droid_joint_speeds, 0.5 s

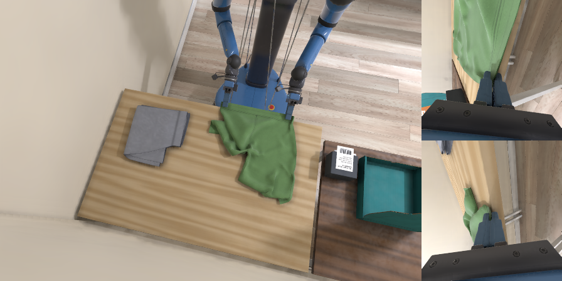R joints -25 -34 118 -42 -33 -40, 399 -155 11, 87 1 -50, -50 0 -87, 3. L joints -16 -36 118 -32 -27 127, 398 178 12, 87 0 -50, -50 0 -87, 8. Torso joints 632. Base. Camera 1038 -59 1280, -32 -9 -94, -23 97 -2

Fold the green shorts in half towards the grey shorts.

[0.00, 0.00, 0.00, 0.00, 0.00, 0.00, 1.00, 0.21, -0.01, 0.01, 0.34, 0.10, -0.41, 0.90, 0.000, 0.000, 0.000, 0.000]
